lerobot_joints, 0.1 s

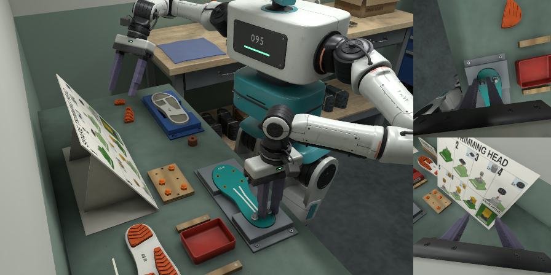R joints 46 87 -33 134 -98 69 28, 437 -301 193, 54 19 -82, 34 -94 0, 76. L joints 64 66 -72 128 -102 92 135, 348 266 43, 0 0 -100, 97 -26 0, 25. Torso joints 380. Base. Camera 873 688 702, -51 -65 -55, -78 62 -1
{"right_j1.pos": 46.0, "right_j2.pos": 87.5, "right_j3.pos": -33.5, "right_j4.pos": 133.9, "right_j5.pos": -98.4, "right_j6.pos": 68.9, "right_j7.pos": 27.7, "right_grip.pos": 60, "left_j1.pos": 64.4, "left_j2.pos": 66.0, "left_j3.pos": -72.3, "left_j4.pos": 128.0, "left_j5.pos": -101.7, "left_j6.pos": 91.6, "left_j7.pos": 135.3, "left_grip.pos": 19, "t1.pos": 379.9, "forward.pos": 0.0, "left.pos": 0.0, "turn_left.pos": 0.0}

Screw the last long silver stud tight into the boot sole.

{"right_j1.pos": 46.0, "right_j2.pos": 87.5, "right_j3.pos": -33.5, "right_j4.pos": 133.9, "right_j5.pos": -98.4, "right_j6.pos": 68.9, "right_j7.pos": 27.7, "right_grip.pos": 60, "left_j1.pos": 64.3, "left_j2.pos": 66.0, "left_j3.pos": -72.2, "left_j4.pos": 128.0, "left_j5.pos": -101.7, "left_j6.pos": 91.7, "left_j7.pos": 136.4, "left_grip.pos": 0, "t1.pos": 379.8, "forward.pos": -0.1, "left.pos": 0.0, "turn_left.pos": 0.0}
